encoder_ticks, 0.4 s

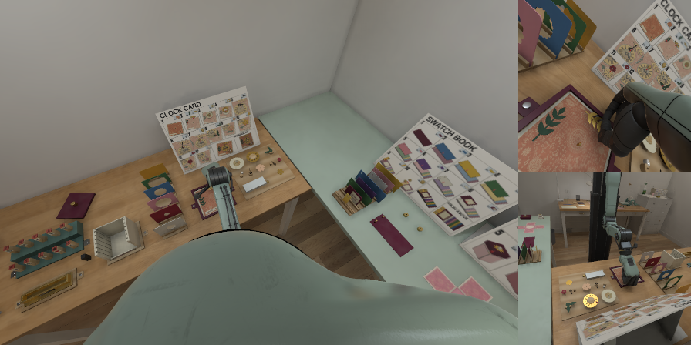R joints 0 6 100 4 -68 -16, 625 30 8, 4 -9 -100, 97 25 1, 0, tips 22 52 128, 25 67 131, 9 53 82, -13 49 73. Torso joints 664. Base. Camera 98 -21 832, 53 -17 -83, -30 -96 0
2045,2122,3181,2099,1273,1865,0,22,52,128,25,67,131,9,53,82,-13,49,73,664,0,0,2048

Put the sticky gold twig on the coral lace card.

2033,2122,3183,2074,1271,1871,0,22,53,128,25,64,129,9,53,82,-13,49,73,664,0,0,2048
